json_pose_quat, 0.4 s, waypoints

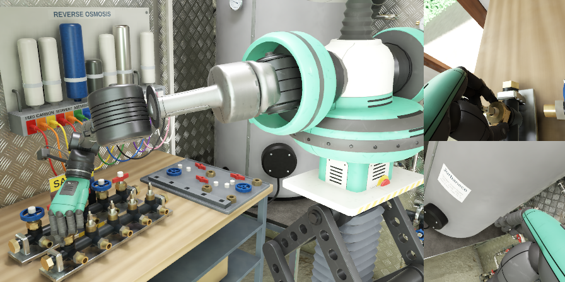R 264 -355 486, -1 0 -100, 88 -48 -1, 96, tips 15 -12 123, 21 106 124, 4 106 125, -13 107 122, -28 104 102. L 341 555 83, -1 0 -100, 72 -70 -1, 15, tips 16 -26 124, 15 -67 125, 6 -44 71, -9 -40 63, -21 -39 57. Base. Camera -505 753 597, 77 -56 -32, -58 -81 1
{"right": {"position": [0.264, -0.355, 0.486], "rotation": [0.004, -0.859, -0.512, 0.004], "gripper": 0.096, "thumb": [0.015, -0.012, 0.123], "index": [0.021, 0.106, 0.124], "middle": [0.004, 0.106, 0.125], "ring": [-0.013, 0.107, 0.122], "little": [-0.028, 0.104, 0.102]}, "left": {"position": [0.341, 0.555, 0.083], "rotation": [0.002, -0.921, -0.390, 0.003], "gripper": 0.015, "thumb": [0.016, -0.026, 0.124], "index": [0.015, -0.067, 0.125], "middle": [0.006, -0.044, 0.071], "ring": [-0.009, -0.040, 0.063], "little": [-0.021, -0.039, 0.057]}, "base": [0.000, 0.000, 0.000]}

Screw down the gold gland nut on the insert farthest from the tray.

{"left": {"position": [0.341, 0.556, 0.082], "rotation": [-0.002, -1.000, 0.028, 0.003], "gripper": 0.000, "thumb": [0.017, -0.041, 0.120], "index": [0.018, -0.050, 0.120], "middle": [0.006, -0.044, 0.066], "ring": [-0.010, -0.040, 0.058], "little": [-0.020, -0.040, 0.054]}}
